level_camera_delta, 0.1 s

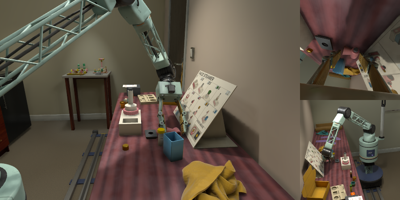R 112 387 809, 8 70 -71, 98 6 17, 80. Base. Camera 423, 0 29 96, 100 0 0

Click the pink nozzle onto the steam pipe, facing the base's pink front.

R500502500501500500500
